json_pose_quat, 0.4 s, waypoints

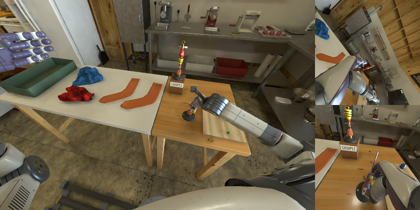R 514 -336 893, 35 30 -89, 68 -73 2, 2, tips 17 34 106, 18 58 107, 7 44 67, -10 41 59, -21 41 53. L 479 182 1299, -4 -100 7, -98 5 20, 96, tips 15 12 123, 21 -106 124, 4 -106 125, -13 -107 122, -28 -104 102. Camera 127 -22 1386, 66 -19 -73, -27 -96 0
{"right": {"position": [0.514, -0.336, 0.893], "rotation": [0.079, -0.903, -0.358, -0.226], "gripper": 0.002, "thumb": [0.017, 0.034, 0.106], "index": [0.018, 0.058, 0.107], "middle": [0.007, 0.044, 0.067], "ring": [-0.010, 0.041, 0.059], "little": [-0.021, 0.041, 0.053]}, "left": {"position": [0.479, 0.182, 1.299], "rotation": [0.576, 0.519, -0.442, 0.451], "gripper": 0.096, "thumb": [0.015, 0.012, 0.123], "index": [0.021, -0.106, 0.124], "middle": [0.004, -0.106, 0.125], "ring": [-0.013, -0.107, 0.122], "little": [-0.028, -0.104, 0.102]}}

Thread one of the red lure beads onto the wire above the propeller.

{"right": {"position": [0.513, -0.336, 0.889], "rotation": [0.079, -0.903, -0.357, -0.226], "gripper": 0.000, "thumb": [0.018, 0.036, 0.105], "index": [0.018, 0.056, 0.106]}}
